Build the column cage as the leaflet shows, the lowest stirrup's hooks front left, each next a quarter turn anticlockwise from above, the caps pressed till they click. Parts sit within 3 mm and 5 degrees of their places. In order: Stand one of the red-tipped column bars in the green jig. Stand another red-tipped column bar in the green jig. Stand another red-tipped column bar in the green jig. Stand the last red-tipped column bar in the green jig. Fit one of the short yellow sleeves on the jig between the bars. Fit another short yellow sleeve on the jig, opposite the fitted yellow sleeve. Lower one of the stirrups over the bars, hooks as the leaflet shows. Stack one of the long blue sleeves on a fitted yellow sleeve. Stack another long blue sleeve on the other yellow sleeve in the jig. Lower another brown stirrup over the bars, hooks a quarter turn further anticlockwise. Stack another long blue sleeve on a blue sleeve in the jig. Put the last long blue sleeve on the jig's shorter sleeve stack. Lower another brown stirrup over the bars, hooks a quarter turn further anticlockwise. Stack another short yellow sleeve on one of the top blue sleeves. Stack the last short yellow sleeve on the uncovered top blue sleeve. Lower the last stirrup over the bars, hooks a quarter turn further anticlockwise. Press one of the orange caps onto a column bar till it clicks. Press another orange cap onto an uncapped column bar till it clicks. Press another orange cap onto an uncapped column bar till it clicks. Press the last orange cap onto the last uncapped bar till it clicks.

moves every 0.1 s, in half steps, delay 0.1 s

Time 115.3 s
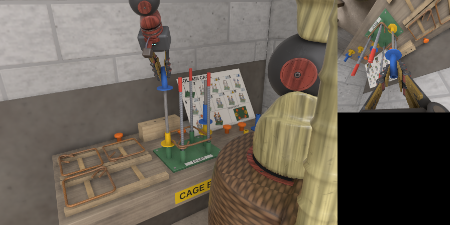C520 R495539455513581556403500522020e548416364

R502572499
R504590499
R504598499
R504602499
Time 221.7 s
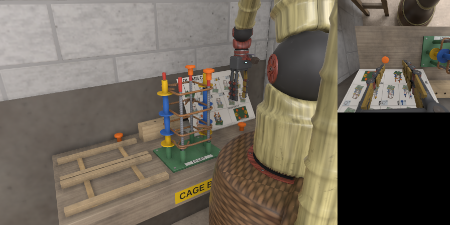C520 R581582508499600498413499451055e571447427

R532608533504504499500
R521594520
R512570508504502499500
R504550500
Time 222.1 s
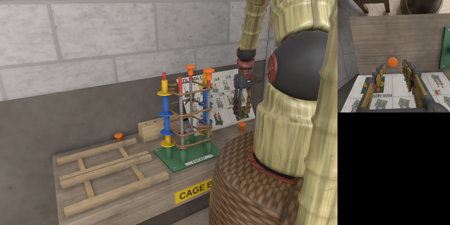C520 R588604515499600498411499454055e576463440

R501524497
R499510496
hold
hold
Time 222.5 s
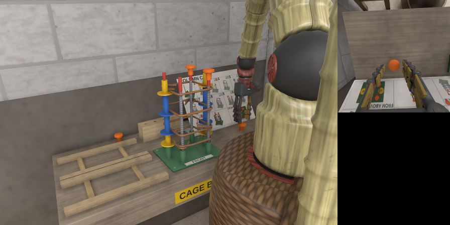C520 R589611516500600500411500454055e577468442

hold
R498516501
R496536501500500500460
R496544500500500500460
R498532501500500500460
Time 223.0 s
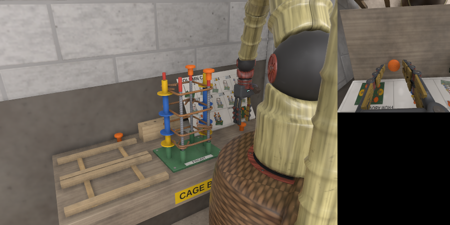C520 R589615516500600499411500454055e576471444

R499514498
R500502496500500500460
R501494497502500499460
R501496497500500500460
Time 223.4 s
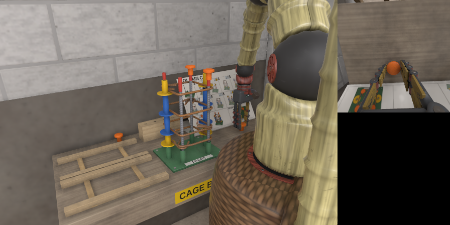C520 R588620516500600499411500454040e577474445

hold
hold
hold
hold
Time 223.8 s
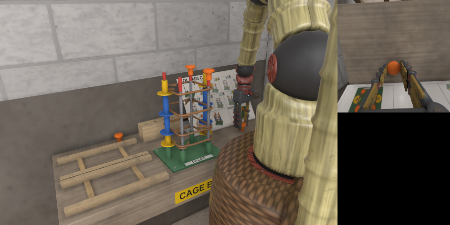C520 R588620516500600499411499454039e577474445

hold
R497458497
R493418494
R482378492
R469368480
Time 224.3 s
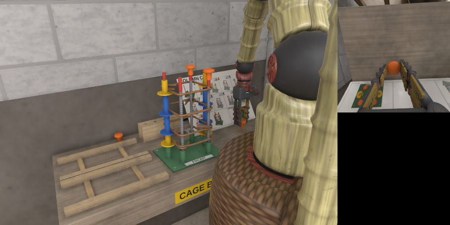C520 R588613516500600500411500454039e576469443

R455364477
R444368472
R436372469
R431372467
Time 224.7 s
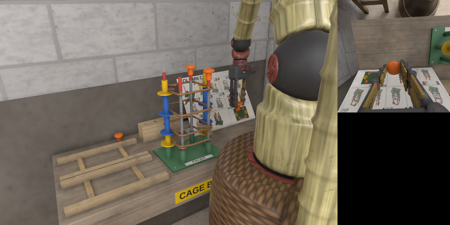C520 R580587512500600500411500454039e570451431

R431372465
R431374465
R431376465
R426378464
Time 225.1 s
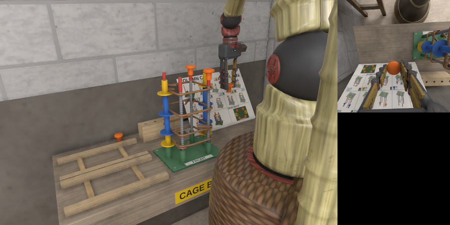C520 R566563506501600500411501454039e563436417

R422380464
R418384459
R412390457
R406396453
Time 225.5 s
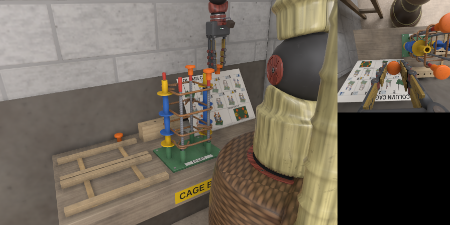C520 R551539499501600500411500454039e558426404

R399408449
R391418446
R383438442
R375456439
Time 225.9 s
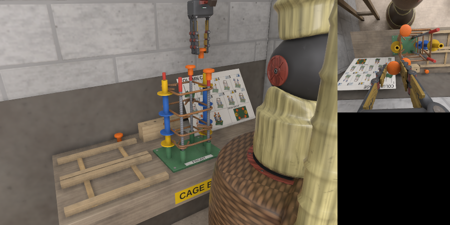C520 R534523491501600500411501454039e553420392

R372480436
R375496439
R396524448
R423544461
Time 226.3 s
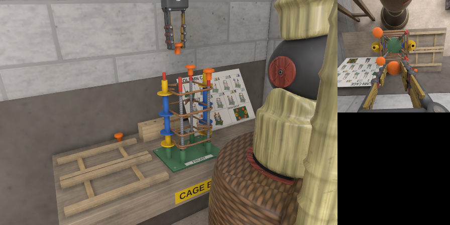C520 R506516479501600499411501454039e546419386

R456554476
R482546488
R498526494501500502500
R501508497
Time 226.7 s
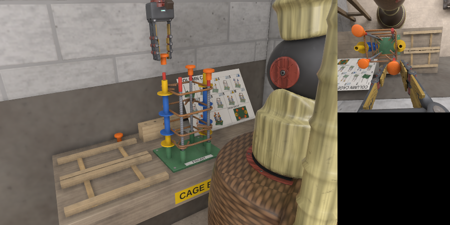C520 R495526473501600499411500454039e542420387

hold
hold
hold
hold
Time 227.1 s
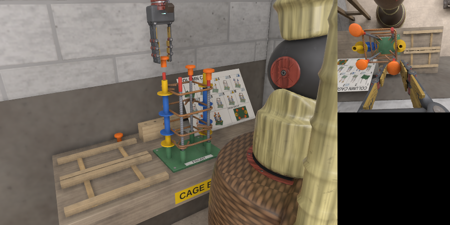C520 R495527473500600499411500454039e542420387

R499510498
R498522501498500501500
R500526500
R500520500
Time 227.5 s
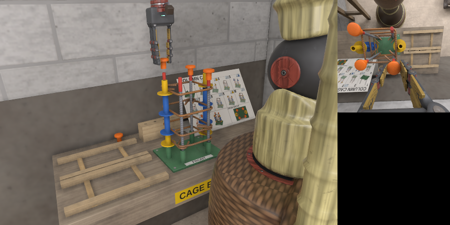C520 R495529473500600499411500454039e542421389

R501514497
R502512495
hold
R501502497
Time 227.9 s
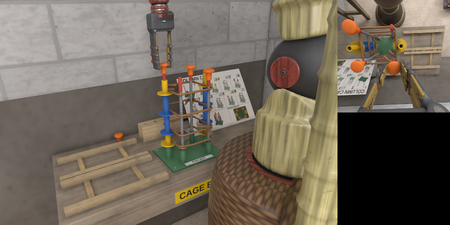C520 R495533474500600498411499454039e541422390

hold
hold
hold
R501506497
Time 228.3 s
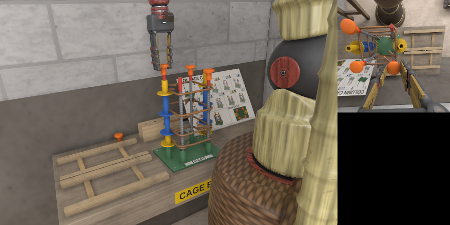C520 R495534474500600498411499454039e541422390

R501518497
R500526496
R501524497
R501522497
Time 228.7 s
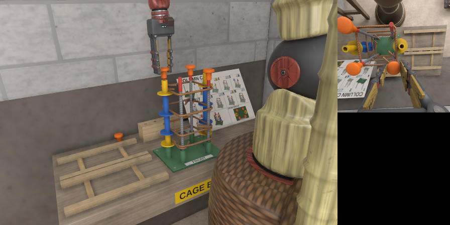C520 R495538474500600498411499454039e540423391

R503522497
R502524495
R501520497
R501512497
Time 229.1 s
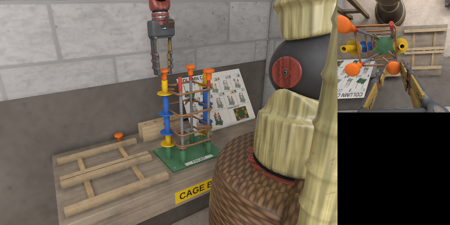C520 R495539474500600499411500454039e540423392

R501502497
R503496497
R502490495
hold
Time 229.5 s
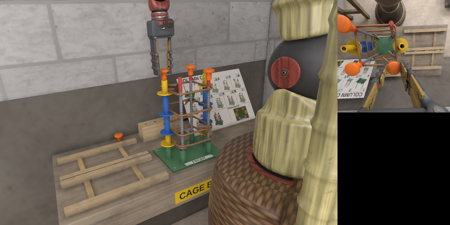C520 R495539474500600499411500454039e540423392

hold
hold
hold
hold
R501496497
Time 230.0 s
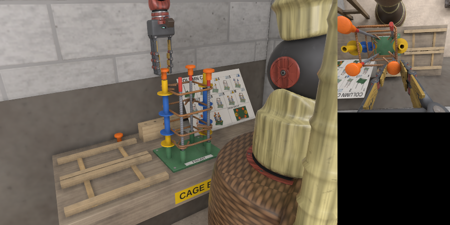C520 R495538474500600499411500454039e540423391

R501498497500500500516
hold
hold
hold
hold
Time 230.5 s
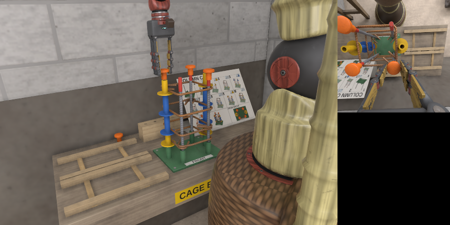C520 R495539474500600499411500454043e540423391

hold
hold
hold
R499458498
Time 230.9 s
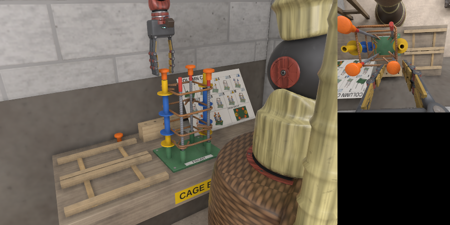C520 R495538474500600499411500454055e540423391

R492426501
R460430518505500502500
R425478533508500503500
R400534547508500503500
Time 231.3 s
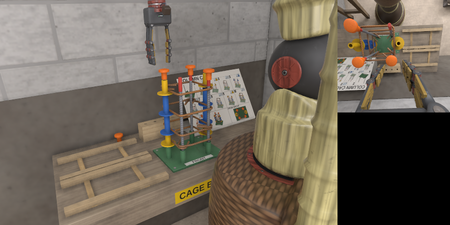C520 R490528476499600501411500454055e540421389

R397576549508500505500
R402598547508500505500
R407598543511500506500
R407598543511500506500
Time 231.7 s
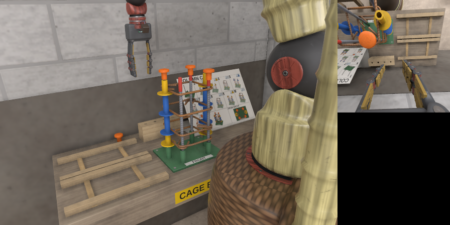C520 R470543486497600506411500455055e528430401

R407598543512500508500
R407602543511500506500
R411606541511500506500
R418614536511498506500
